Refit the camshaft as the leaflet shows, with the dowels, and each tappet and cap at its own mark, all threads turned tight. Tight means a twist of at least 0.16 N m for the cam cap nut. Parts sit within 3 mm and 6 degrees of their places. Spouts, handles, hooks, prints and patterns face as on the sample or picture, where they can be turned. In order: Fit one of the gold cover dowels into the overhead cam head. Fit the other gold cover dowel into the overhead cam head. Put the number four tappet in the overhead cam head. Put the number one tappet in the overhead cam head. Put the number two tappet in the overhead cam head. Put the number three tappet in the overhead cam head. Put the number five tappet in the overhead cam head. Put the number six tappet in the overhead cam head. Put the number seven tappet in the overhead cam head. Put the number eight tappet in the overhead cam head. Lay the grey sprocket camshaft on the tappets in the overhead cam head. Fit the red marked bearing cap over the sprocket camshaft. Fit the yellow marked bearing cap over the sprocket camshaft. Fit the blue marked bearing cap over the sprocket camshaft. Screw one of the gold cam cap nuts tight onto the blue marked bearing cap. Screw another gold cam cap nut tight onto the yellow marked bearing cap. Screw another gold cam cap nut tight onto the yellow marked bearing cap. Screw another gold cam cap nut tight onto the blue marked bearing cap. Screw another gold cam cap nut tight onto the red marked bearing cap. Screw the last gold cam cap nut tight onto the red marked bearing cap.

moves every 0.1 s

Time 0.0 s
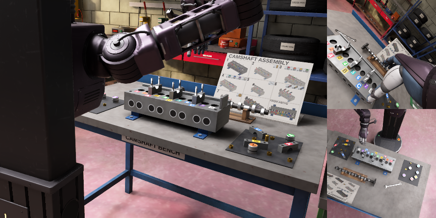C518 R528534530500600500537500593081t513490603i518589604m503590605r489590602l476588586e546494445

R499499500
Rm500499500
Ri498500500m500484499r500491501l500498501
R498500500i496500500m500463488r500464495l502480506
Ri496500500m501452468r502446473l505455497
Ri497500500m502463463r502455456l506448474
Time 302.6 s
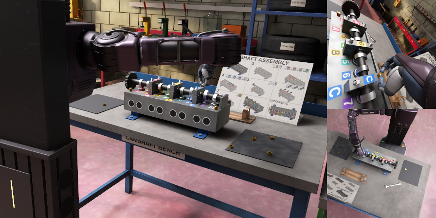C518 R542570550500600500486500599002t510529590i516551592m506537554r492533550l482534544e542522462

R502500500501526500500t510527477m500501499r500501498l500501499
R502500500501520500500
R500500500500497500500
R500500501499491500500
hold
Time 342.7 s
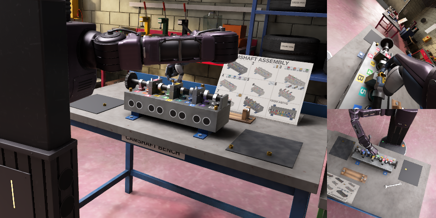C518 R513568551500600500427500569004t515526590i515549592m505538553r492536547l482535543e541522472

R498504500
R499504500
R499502500
hold
hold
R499500500500503500500t501510496i502489494
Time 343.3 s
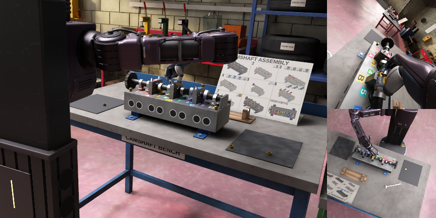C518 R513569551500600500427500569004t515526590i515549592m505538553r492536547l482535543e541522472

R500500500500509500500t501511495i503488493
R500500499500520500500t501512495
R500500499500530500500
R500500499500540500500r499501500l500501500
R500500499499547500500e500494490
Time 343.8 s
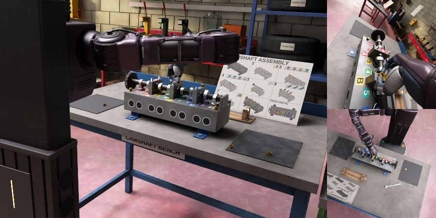C518 R513569551500600500458500591004t515527591i515549592m505538553r492536547l482535543e542522467

R500500498500551500500
R500500499500551500500
R499500499501545500500
R499499499501538500500
R499499499500523500500e498494513
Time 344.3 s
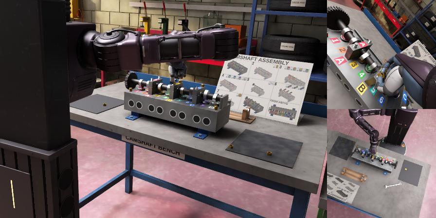C518 R513569551500600500534500594004t515527591i515549592m505538553r491536547l481535543e541519471

R499499499500510500500i503487492
hold
hold
hold
R499498499t500506497i501493496
R499496499500495500500t499500500i500499500
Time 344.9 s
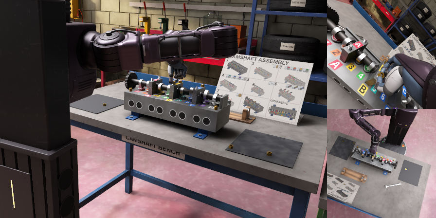C518 R513569551500600500543500590004t515527591i515549592m505538553r491536547l481536543e541518473

R499496499499477500500t500498500i500502500
R499497499500457500500t500495500i500504500
R499499500500448500500t500495500i500504499
R499499500501448500500t500498500
R499499499501462500500
